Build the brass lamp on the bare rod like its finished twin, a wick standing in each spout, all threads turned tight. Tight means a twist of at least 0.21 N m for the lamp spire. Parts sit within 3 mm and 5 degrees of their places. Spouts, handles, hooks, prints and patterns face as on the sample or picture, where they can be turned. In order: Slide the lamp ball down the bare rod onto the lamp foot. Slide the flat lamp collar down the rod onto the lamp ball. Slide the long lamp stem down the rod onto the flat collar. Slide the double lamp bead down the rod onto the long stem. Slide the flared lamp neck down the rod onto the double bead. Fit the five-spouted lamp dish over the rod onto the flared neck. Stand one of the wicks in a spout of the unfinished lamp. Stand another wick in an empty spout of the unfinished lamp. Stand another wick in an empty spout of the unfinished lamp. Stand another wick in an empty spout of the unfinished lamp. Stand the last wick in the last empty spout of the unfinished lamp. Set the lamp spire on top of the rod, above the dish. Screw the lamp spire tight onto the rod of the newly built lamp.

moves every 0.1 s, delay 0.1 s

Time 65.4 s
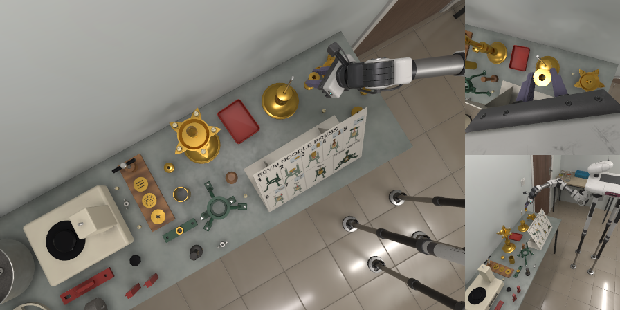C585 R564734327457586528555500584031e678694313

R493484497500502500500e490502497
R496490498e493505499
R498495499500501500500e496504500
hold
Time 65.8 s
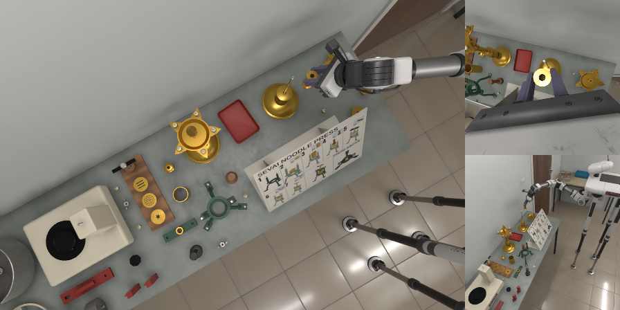C585 R562729325458586529557500582031e675695312

hold
hold
hold
R500499500
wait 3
R495501505
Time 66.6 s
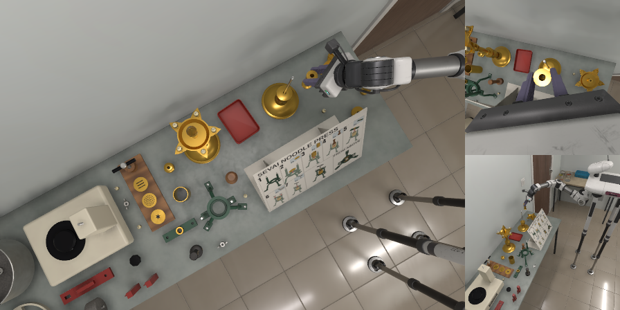C585 R562729325458586529557500582031e675695312

R488503510
R481505515
R478506516
R483507513
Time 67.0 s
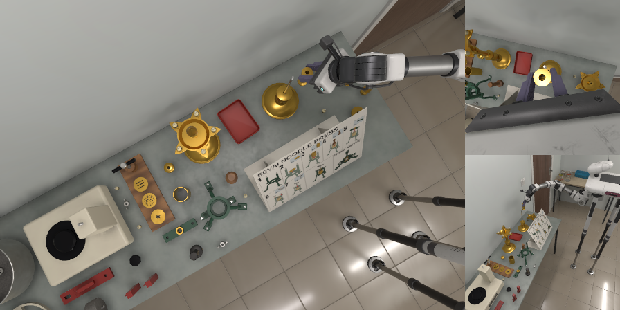C585 R556730330458586529557500582031e668698310

R490508508
R497508504
R499509501
R500511500
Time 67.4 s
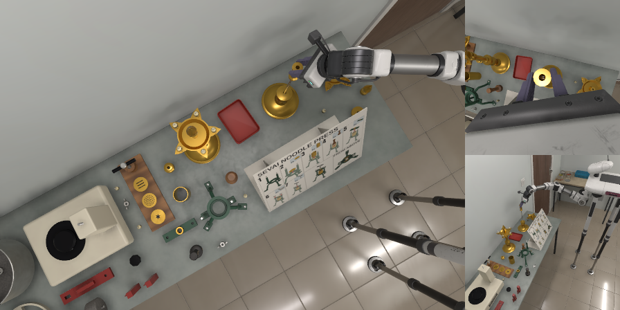C585 R552734333458586529557500582031e666700310

R501514500
R501521500
R500528500
R500534501
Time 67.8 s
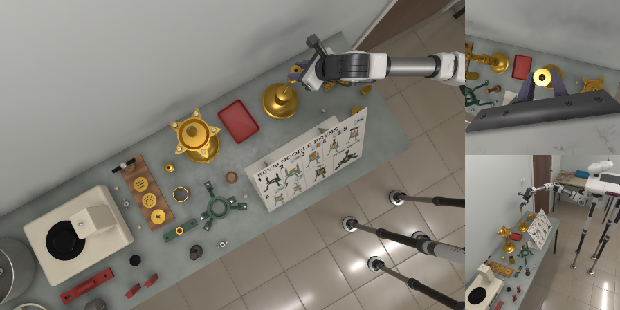C585 R552741333458586529557500582031e666704311

R501536501
R501536501
R500537501
R500538501
